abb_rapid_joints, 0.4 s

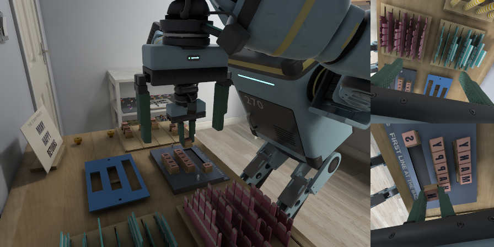R joints 141 12 -107 103 -70 74 -2, 431 0 70, -6 0 -100, 100 -6 -6, 23. L joints 142 37 -86 69 99 -111 121, 596 294 255, 0 1 -100, 100 -5 0, 110. Torso joints 331. Base. Camera 752 587 398, -44 -82 -38, -89 46 3
T_ROB_R: MoveAbsJ [141.5,12.1,-107.3,103.2,-70.4,73.9,-1.7], vmax, fine, tool0;
T_ROB_R: g_MoveTo 23.0;
T_ROB_L: MoveAbsJ [141.6,37.2,-85.6,69.3,98.8,-110.7,121.4], vmax, fine, tool0;
T_ROB_L: g_MoveTo 110.0;
Set_torso [331.0];
Set_base [0.0,0.0,0.0];

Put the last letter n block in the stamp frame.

T_ROB_R: MoveAbsJ [138.8,0.1,-105.1,93.8,-69.4,74.5,1.4], vmax, fine, tool0;
T_ROB_R: g_MoveTo 12.0;
T_ROB_L: MoveAbsJ [141.6,37.1,-85.6,69.4,98.8,-110.7,121.4], vmax, fine, tool0;
Set_base [-0.1,-0.2,0.0];
